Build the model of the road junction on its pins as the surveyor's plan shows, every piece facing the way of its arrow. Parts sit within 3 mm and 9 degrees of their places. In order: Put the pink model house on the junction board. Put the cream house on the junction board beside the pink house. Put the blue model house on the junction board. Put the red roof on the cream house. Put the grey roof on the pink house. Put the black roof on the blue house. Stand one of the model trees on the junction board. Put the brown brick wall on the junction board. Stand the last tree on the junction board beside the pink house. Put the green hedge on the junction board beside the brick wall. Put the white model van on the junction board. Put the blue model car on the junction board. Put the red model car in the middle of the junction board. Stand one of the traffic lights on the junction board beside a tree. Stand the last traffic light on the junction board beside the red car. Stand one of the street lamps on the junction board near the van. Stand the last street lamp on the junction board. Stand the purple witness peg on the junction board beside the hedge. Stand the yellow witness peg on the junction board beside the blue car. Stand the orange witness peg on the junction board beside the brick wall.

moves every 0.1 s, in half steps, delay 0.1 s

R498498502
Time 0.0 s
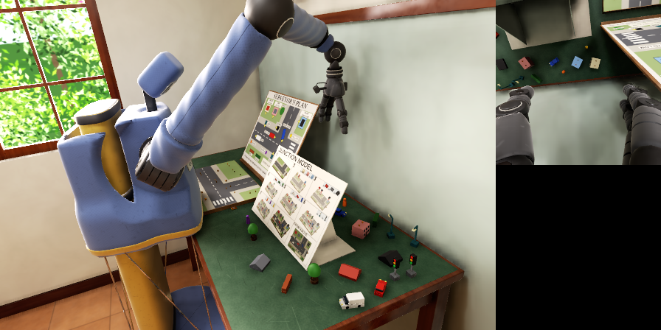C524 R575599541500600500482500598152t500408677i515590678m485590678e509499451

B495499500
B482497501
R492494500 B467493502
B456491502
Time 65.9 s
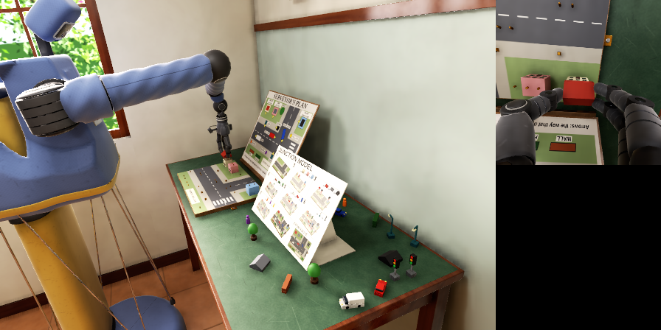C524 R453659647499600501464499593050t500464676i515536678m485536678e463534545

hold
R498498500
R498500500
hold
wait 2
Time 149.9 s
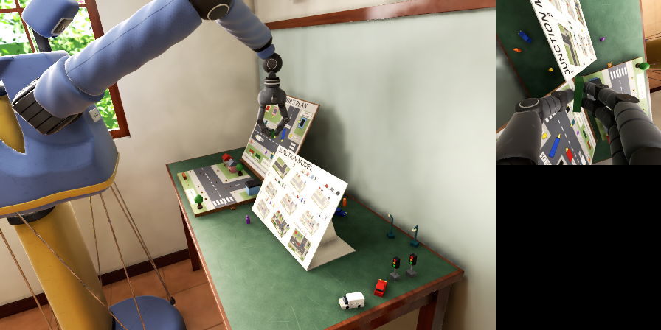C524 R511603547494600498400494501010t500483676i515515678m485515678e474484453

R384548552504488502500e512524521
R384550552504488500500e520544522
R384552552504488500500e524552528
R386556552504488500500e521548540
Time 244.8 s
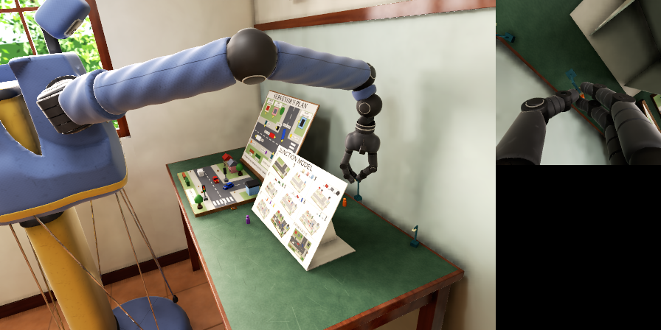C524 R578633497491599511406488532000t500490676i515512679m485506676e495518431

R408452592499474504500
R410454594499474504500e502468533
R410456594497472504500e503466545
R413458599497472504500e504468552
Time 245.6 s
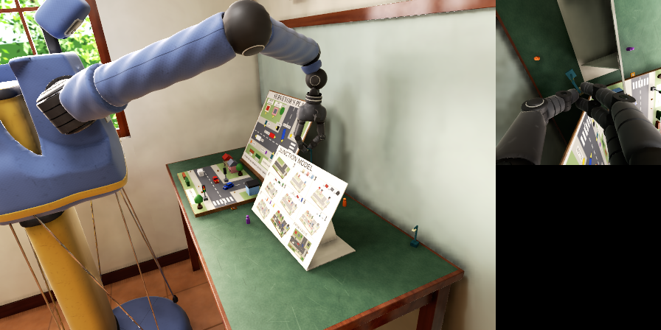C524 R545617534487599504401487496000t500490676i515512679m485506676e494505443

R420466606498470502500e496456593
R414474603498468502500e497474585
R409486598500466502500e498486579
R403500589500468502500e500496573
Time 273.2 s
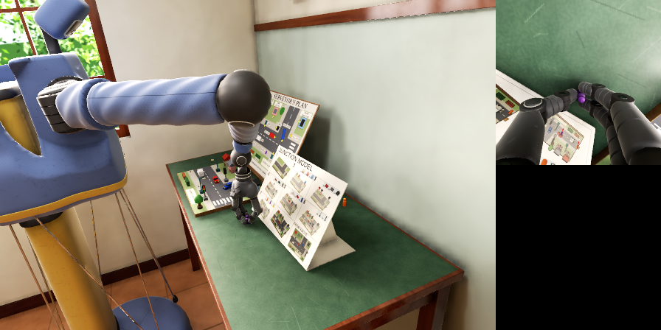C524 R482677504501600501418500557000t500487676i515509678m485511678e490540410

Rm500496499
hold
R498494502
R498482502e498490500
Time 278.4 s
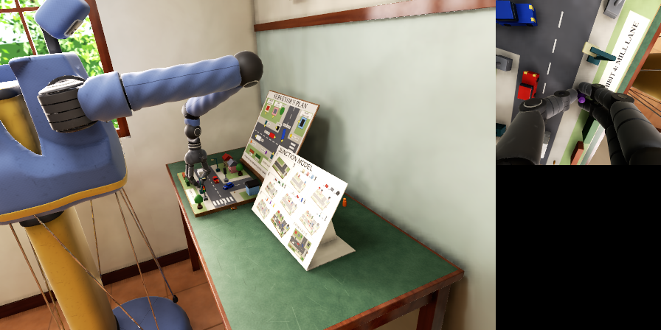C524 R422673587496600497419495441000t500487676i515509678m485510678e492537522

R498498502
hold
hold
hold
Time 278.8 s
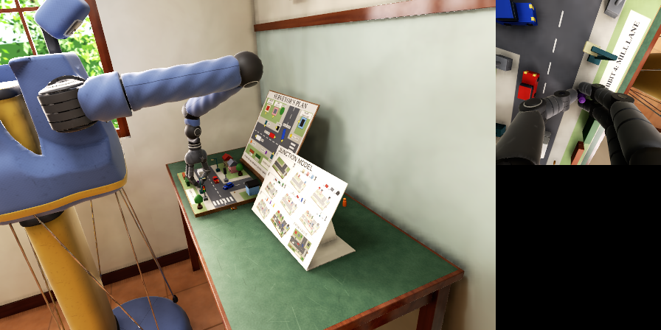C524 R422673587496600497419495441000t500488676i515509678m485510678e492537522

hold
hold
Rt500503499i500498499m500498499
Rt500498500i500504500m500503500
Rt500493500i500509500m500508500
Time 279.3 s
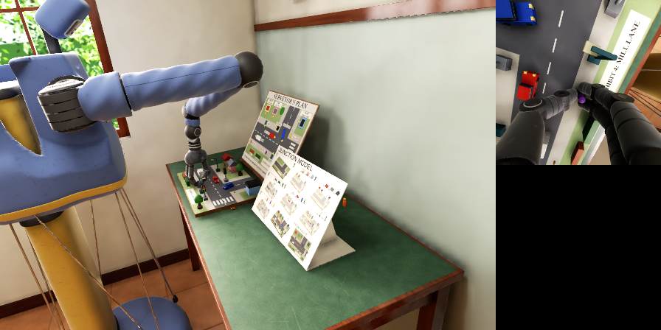C524 R422673587496600497419495441000t500487676i515509678m485510678e492537522

Rt500491500i500510500m500509500
R496498499i500509500m500509500
Ri500505500m500505500
Ri500502500m500502500
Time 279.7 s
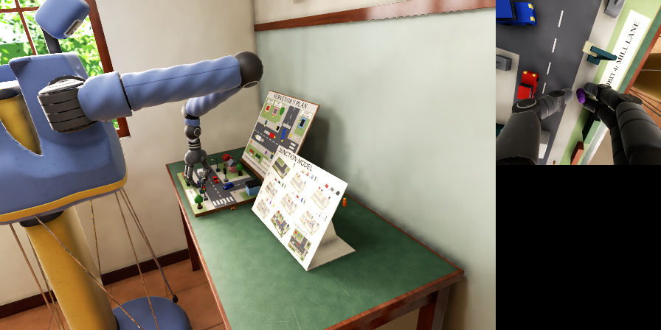C524 R422673587496600497419495441019t500479676i515520678m485520678e492537522

R498498502
R498490502m500499500
R498476502
R500454500
R502434500
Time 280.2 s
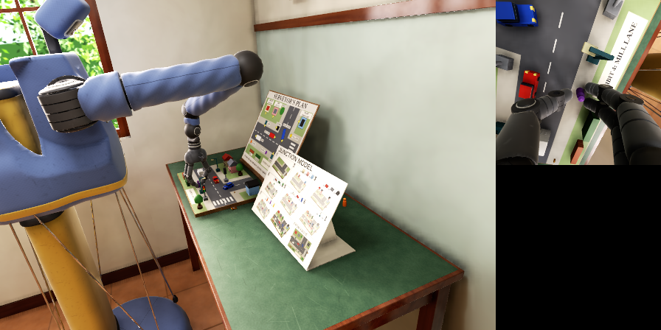C524 R422671587496600497419495441020t500478676i515521678m485520678e492536522

R513420496t500498500i500501500m500502500
R530418494500504500500e509436453
R556422487500506502500e514436431
R579426481500508502500
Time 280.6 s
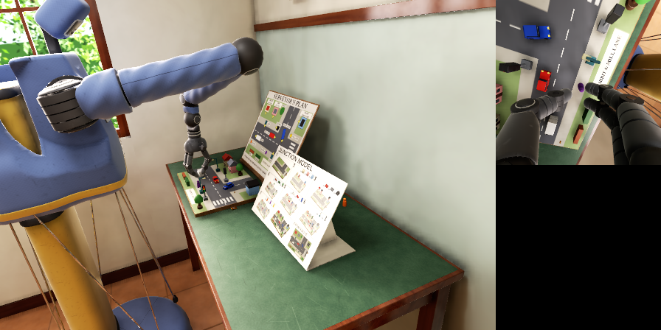C524 R425656586496600498419496442022t500477676i515521678m485521678e493524516

R598432477500510502500
R607438474500512502500
R609444475500512502500
R609448475500512500500e505466411
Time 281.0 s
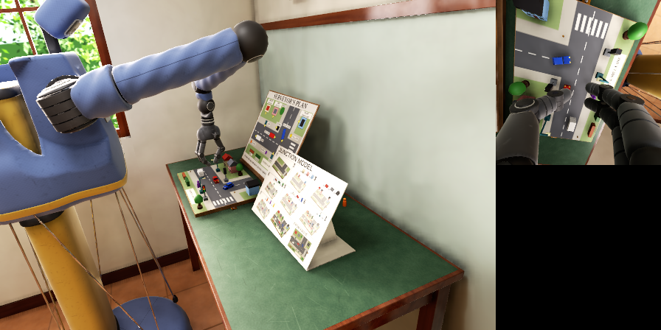C524 R445642581494600499415495448023t500476676i515522678m485522678e496513496

R609450475500512500500e502468417
R611450473500512500500e499470424
R612452471500512500500
R612454471500512498500
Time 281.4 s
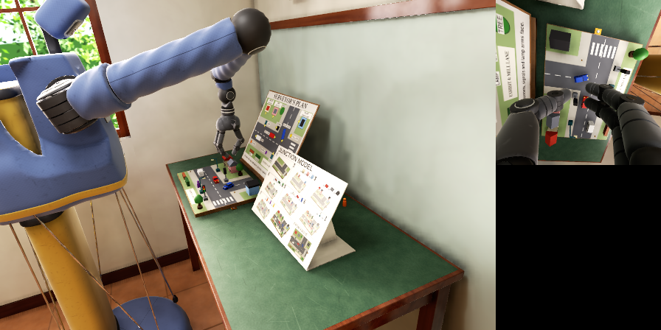C524 R468631575493600500411494455023t500476676i515522678m485522678e497506478

R611454473500512498500
R613454474500512500500
R612456471500512500500e494484460
R612458471500510498500e494484470
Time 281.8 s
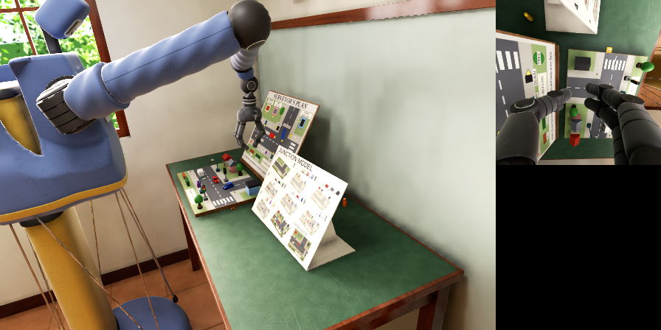C524 R493622569492600501407493463023t500476676i515522678m485522678e496503465

R615460468500510498500e495488473
R613464465500510498500e496492479
R609474463500508498500e498498481
R602488459e501506486
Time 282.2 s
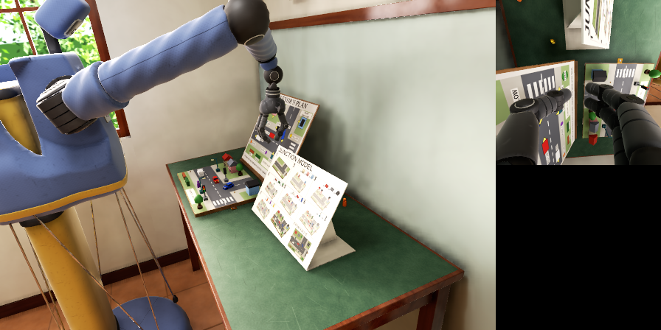C524 R517614562492600503405493470023t500476676i515522678m485522678e495500459

R588508456501500496500e504514489
R574530458501494496500e506522489
R560554463501486496500e511532498
R553576470499480496500e513540509
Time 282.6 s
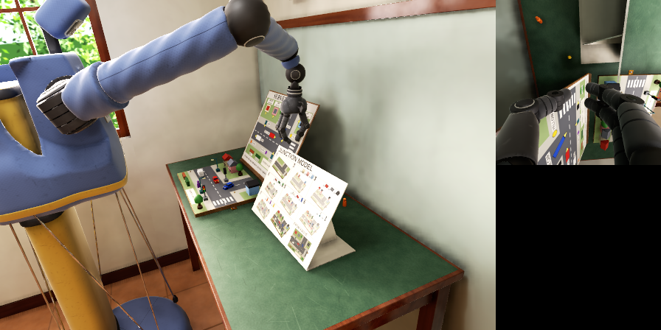C524 R537616553492600504405494470023t500476676i515522678m485522678e495501456

R540596475499474494500e516548513
R523612478499470494500e516556511
R508616481500470492500e515556507
R495620485500470492500
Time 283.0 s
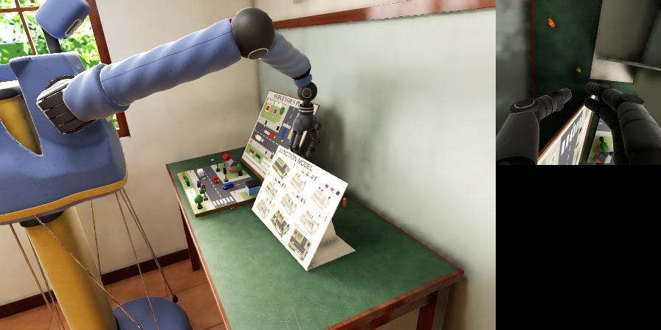C524 R546635547494600502411495454023t500476676i515522678m485522678e498510458

R488610489500474492500e514568501
R486594497500480492500e513578494
R488570500499486494500e511568498
R489548502499492496500e507546505
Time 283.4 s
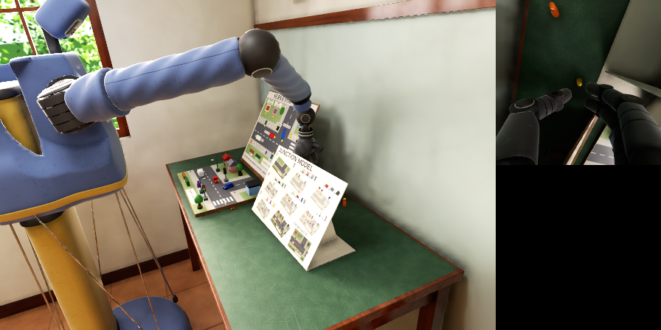C524 R546658544498600500421499438023t500476676i515522678m485522678e501523458

R493524503500496498500e503522505
R493510503
hold
hold
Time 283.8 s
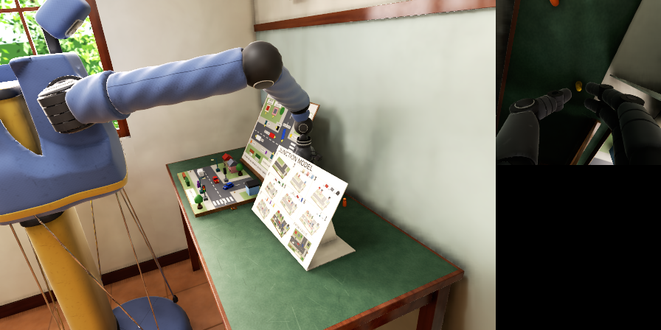C524 R545666544500600500424500435023t500476676i515522678m485522678e501528458

hold
R500508500
R502522502500502498500
R500540502
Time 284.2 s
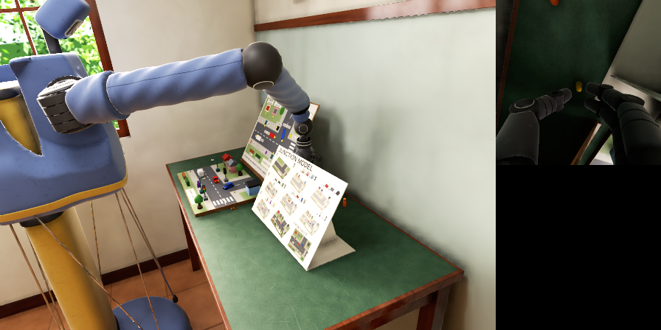C524 R545667544500600500424500435023t500476676i515522678m485522678e501529459

R498548502
R498544500
R498528500
R496512501
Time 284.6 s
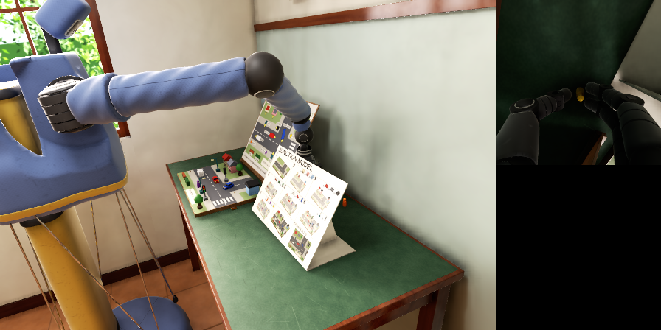C524 R546677544500600500423500436023t500476676i515522678m485522678e502536461

R496502501
hold
Rt500503500i500497500m500496500
Rt500504500i500496500m500495500
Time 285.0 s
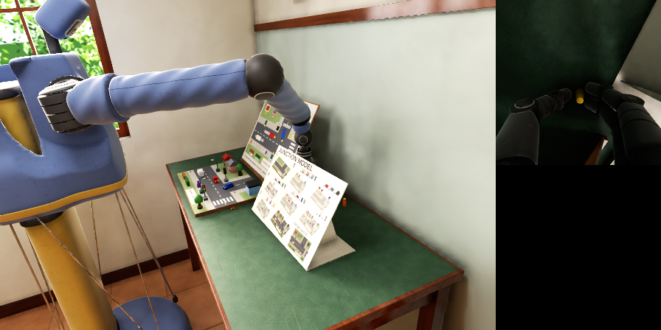C524 R545678544500600500423501436023t500476676i515522678m485522678e502536460

Ri500496500
Rt500504500i500496500m500495500
Rt500504500i500496500m500495500
Rt500504500i500496500m500495500
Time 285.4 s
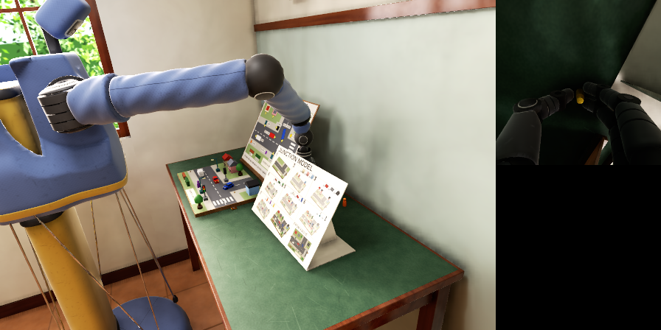C524 R545678544500600500423501436013t500481676i515517678m485516678e502536460

Rt500504500i500496500m500495500
Rt500504500i500496500m500495500
Rt500504500i500496500m500495500
Rt500501500i500499500m500499500
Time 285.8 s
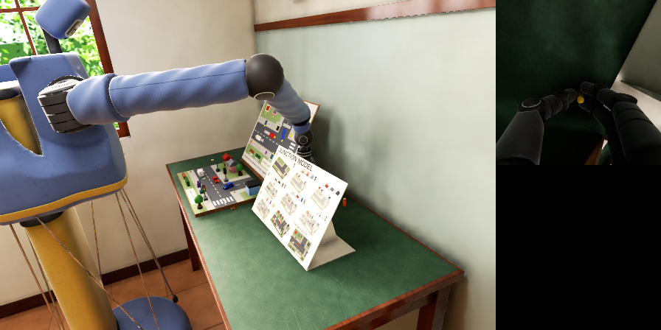C524 R545678544500600500423501436004t500485676i515513678m485511678e502536460

Rt500503499i500498499m500498499
Rt500504498i500497498m500497498
Rt500505498i500496498m500495498
Ri500496499
hold
